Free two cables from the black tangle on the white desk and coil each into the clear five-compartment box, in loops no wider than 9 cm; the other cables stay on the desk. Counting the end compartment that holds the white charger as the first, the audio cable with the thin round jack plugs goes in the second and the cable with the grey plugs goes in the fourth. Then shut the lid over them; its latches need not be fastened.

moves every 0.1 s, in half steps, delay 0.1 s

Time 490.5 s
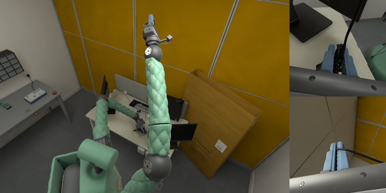C544 R517574477495447585538578551002e523672324 L520919534554549431419508441015e407799545

R499494485
hold
hold
R496494495
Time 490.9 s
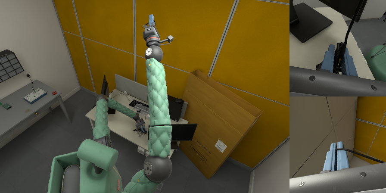C544 R518573476495447585538578551002e523672322 L520919534554549432419508442015e407799545

hold
hold
hold
hold
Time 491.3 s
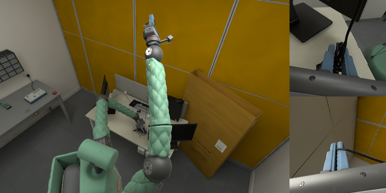C544 R518573476495447585538578551002e523672322 L520919534554549432419508441015e407799545

hold
hold
hold
hold
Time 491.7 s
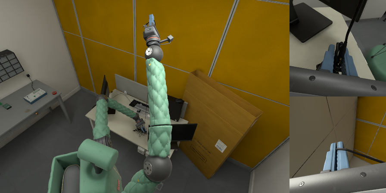C544 R518573476495447585538578551002e523672322 L520919534554549432419508442015e407799545

hold
hold
hold
hold
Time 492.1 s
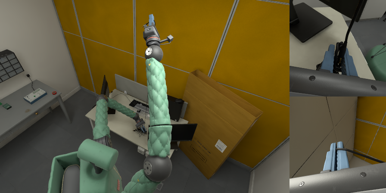C544 R518573476495447585538578551002e523672322 L520919534554549432419508441015e407799545

hold
hold
hold
R495494493 L497506499
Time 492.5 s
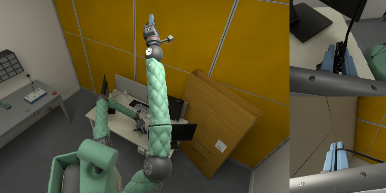C544 R518573476495447585538578551002e523672322 L520919534554549432419508442015e407799545

R495490493 L496514499
R497488492 L496518499
R497486492 L498516501502500499500
R497484491 L498512501
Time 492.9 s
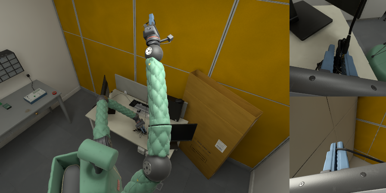C544 R518572476494447585537578551002e522672322 L520922535554549432419508442015e407801545

R497486491 L498510501500500500493
L497506499500500500493
R497498497 L499498498502500499493
L499494498502500499494
